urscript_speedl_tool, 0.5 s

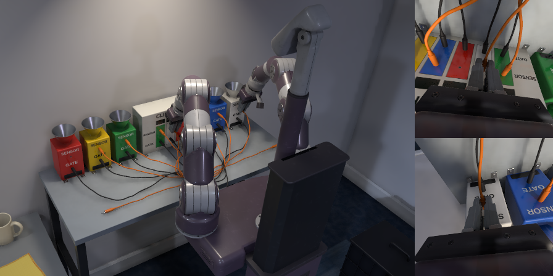R 224 996 1689, -22 92 32, -83 -1 -55, 9. L -68 995 1495, -22 92 32, -83 0 -55, 10. Base. Camera 1907, 4 57 82, 100 -7 0

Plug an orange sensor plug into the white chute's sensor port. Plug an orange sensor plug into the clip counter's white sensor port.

speedl(in_tool([-0.002, 0.000, 0.000, 0.00, 0.00, 0.00]), a=5) # right
rq_move(254) # right
speedl(in_tool([-0.002, 0.000, 0.000, 0.00, 0.00, 0.00]), a=5) # left
rq_move(254) # left
set_base([0.000, 0.000, 0.000])
